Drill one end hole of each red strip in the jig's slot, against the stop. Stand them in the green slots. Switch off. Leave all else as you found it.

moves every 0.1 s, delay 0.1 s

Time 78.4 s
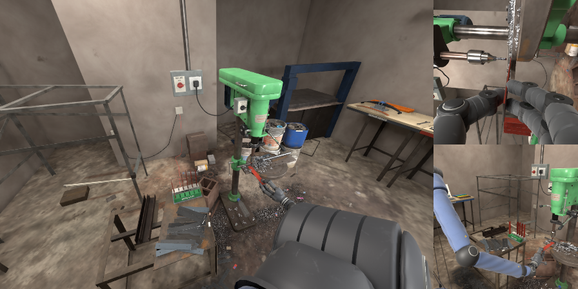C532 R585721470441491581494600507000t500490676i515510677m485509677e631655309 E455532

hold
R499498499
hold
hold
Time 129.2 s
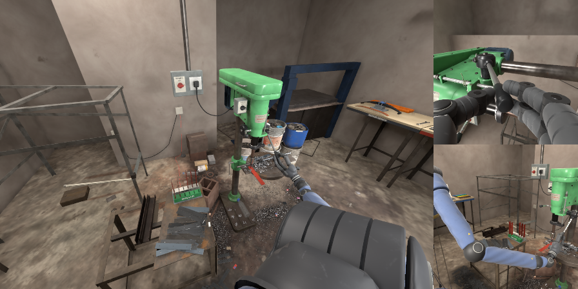C532 R611679495455466582483594530010t500474677i515505676m485509678e627654321 E455532

R498506504
R498506504499501500500
R498506504
R498506505499500500500
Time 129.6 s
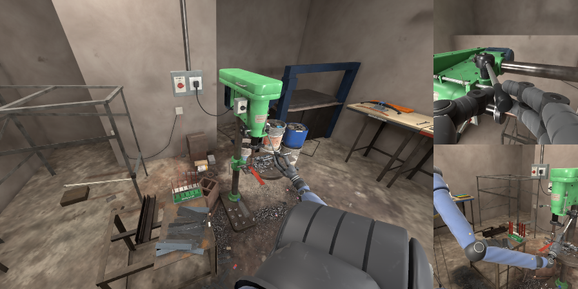C532 R611681496455465582482594531010t500473677i515504676m485508677e625655323 E455532

R498506505
R498506505
R498506505499500500500
R498506505
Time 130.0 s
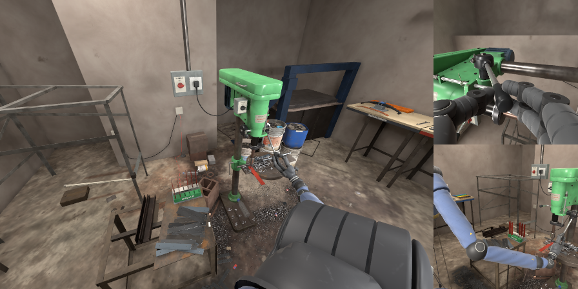C532 R610682497455464582482593531010t500473677i515504676m485508677e623656325 E455532

R497505505
R497505505
R498505505499500499500
R498506506
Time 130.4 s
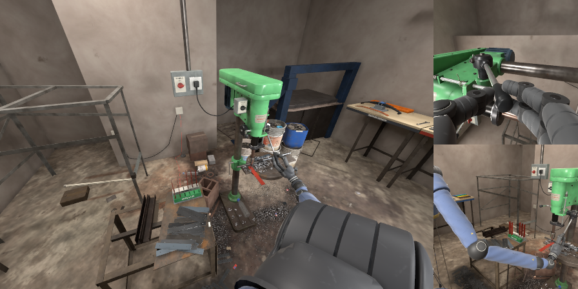C532 R610683498455463581481593532011t500473677i515503676m485508678e621657327 E455532

R497506506
R497506506498500500500
R497506506
R497506506
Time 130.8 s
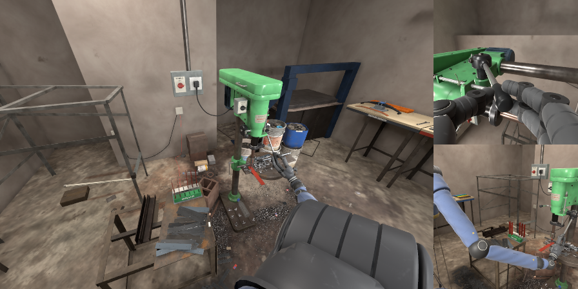C532 R610685500455462581481592533011t500473677i515503675m485508678e618657330 E455532

R497505506498501500500
R497506506
R497506507499500500500
R497507508
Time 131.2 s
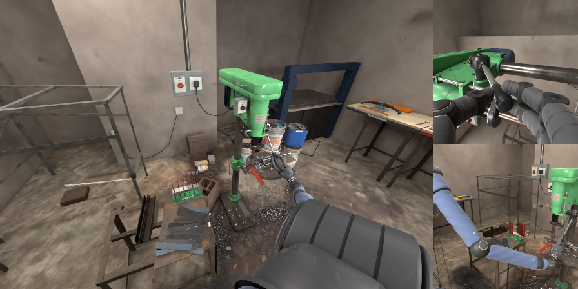C532 R609686501456461581481592534011t500473676i515503675m485508678e615658332 E455532

R496508509
R496507509498500500500
R498504506i500491495
hold
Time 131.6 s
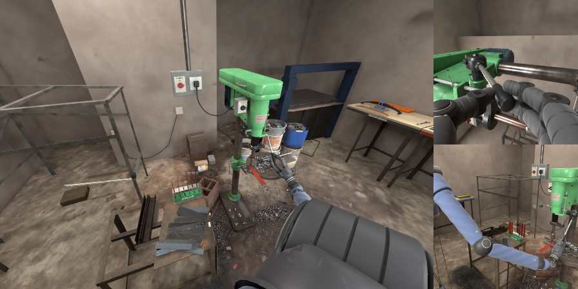C532 R608689503456460580480591535011t500474676i515505676m485511679e612658336 E455532

Rt500520493i500489494m500483491
R500498498
hold
Rt500521493i500487494m500481491
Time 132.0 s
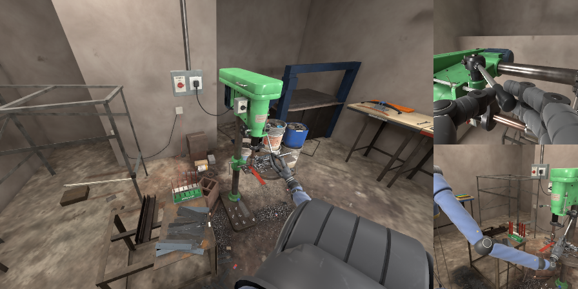C532 R608689503456460580480592535011t500475676i515505676m485511679e612658336 E455532

R501497497498500499500t500529488i500482490m500475487
R502493493i500481489m500474486
R504487488497500498500
R505483484496500498500t500525490i500483492m500478489
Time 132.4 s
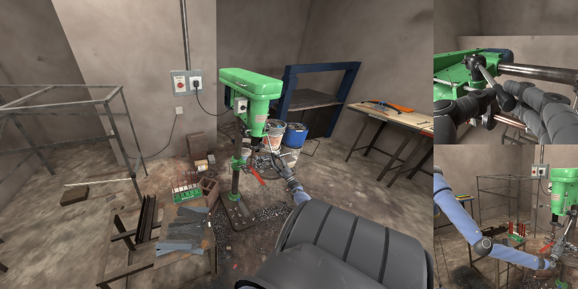C532 R609687501456461581481592534010t500475676i515505676m485511678e617657330 E455532

R506478481495500498500t500511497i500493497m500490496
R506475480495500498500t500499500i500501501m500501501e531488470
R506470479495499497500t500498500i500503501m500503501e533484469
R506465479495499497500t500498499i500505500m500504500
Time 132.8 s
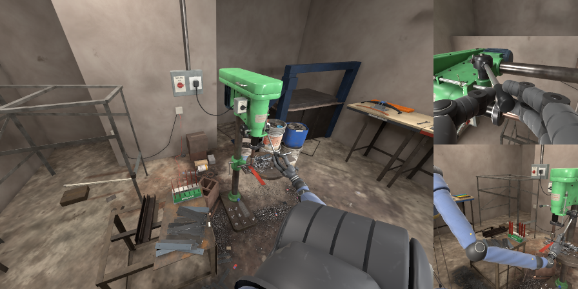C532 R611679494455468583484595528012t500473677i515504676m485511679e631652316 E455532

R505464480495499497500t500498499i500506500m500505499
R505464482495500497500t500497500i500514501m500511500
R504467485496500498500t500497500i500514502m500510500
R503471488497499498500t500497500
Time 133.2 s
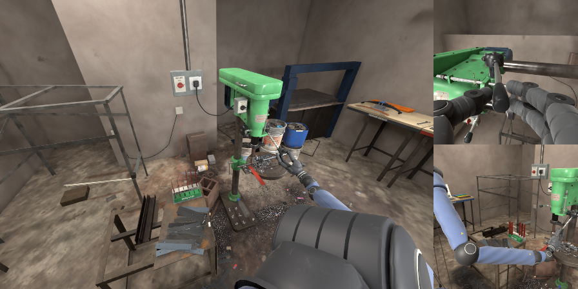C532 R614665487454476585488597520026t500468676i515514677m485519678e645641305 E455532

R504479488497499498500i500506501
R505486485t500499500i500501501m500499500
R507495478t500506499i500496499m500494498
R508501473500500500500t500517496i500487496m500486496
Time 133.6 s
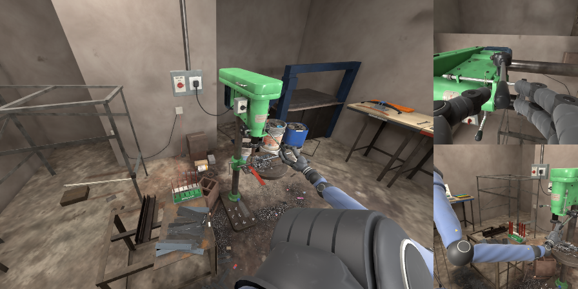C532 R616658481453481586490598517034t500466676i515522678m485523678e651635297 E455532

R507509469t500504500i500501500m500499500
R504517467t500502501i500504501m500504501e497510477
R496526472501499500500t500500502m500507502e491516483
R488535479501498500500i500503501
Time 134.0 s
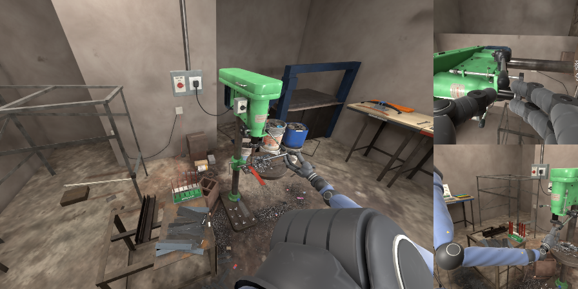C532 R618663468453481586490598516023t500474676i515520677m485519677e652638286 E455532

R480542484500497500500t500503499i500498499m500498499
R477546487t500512496i500490497m500490497
R476546488499498499500t500501500i500499500m500499500
R475546487499497499500i500503501m500503501
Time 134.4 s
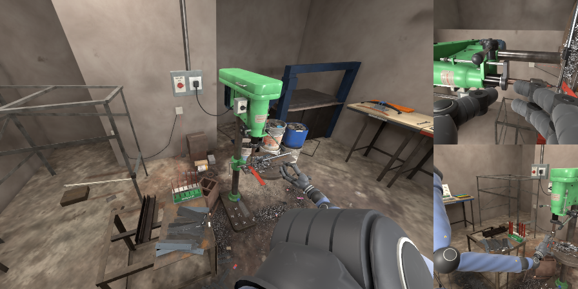C532 R610682462450481585489598516012t500481674i515516676m485516676e646646285 E455532

R476545487499497499500i500506502m500506502
R476545488t500497501
R476546489499498499500e478522507
R476545489499498499500
